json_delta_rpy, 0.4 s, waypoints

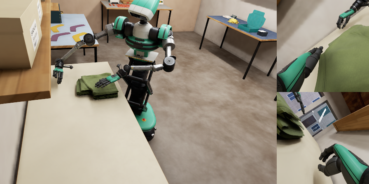R 598 -488 851, 67 23 -71, 49 58 65, 13, tips 15 33 124, 23 61 126, 7 61 125, -10 40 66, -21 39 60. L 522 -93 870, 23 -19 -96, -72 63 -30, 29, tips 56 -104 74, 27 -143 97, 4 -153 103, -18 -144 97, -40 -123 85. Base. Camera 1709 512 1748, -80 -23 -56, -34 94 9

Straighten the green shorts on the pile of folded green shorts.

{"right": {"position": {"x": -0.1, "y": 0.2, "z": -0.2}, "thumb": {"thumb_x": -0.1, "thumb_y": -0.8, "thumb_z": 0.0}, "index": {"index_x": 0.0, "index_y": -0.1, "index_z": 0.0}, "middle": {"middle_x": 0.0, "middle_y": -0.1, "middle_z": 0.0}, "ring": {"ring_x": 0.3, "ring_y": 0.1, "ring_z": 0.5}, "little": {"little_x": 0.6, "little_y": 0.0, "little_z": -0.5}}, "left": {"position": {"x": -101.2, "y": -111.3, "z": -11.4}, "rotation": {"roll": -3.9, "pitch": -4.9, "yaw": -6.5}, "grip": 0.30, "thumb": {"thumb_x": 0.1, "thumb_y": 0.0, "thumb_z": -0.1}, "index": {"index_x": -0.1, "index_y": 0.0, "index_z": 0.1}, "middle": {"middle_x": 0.0, "middle_y": 0.2, "middle_z": 0.4}, "ring": {"ring_x": -0.1, "ring_y": 0.0, "ring_z": -0.1}, "little": {"little_x": 0.0, "little_y": 0.1, "little_z": 0.1}}, "base": {"forward": 0.0, "left": 0.1, "turn_left": 0.0}}
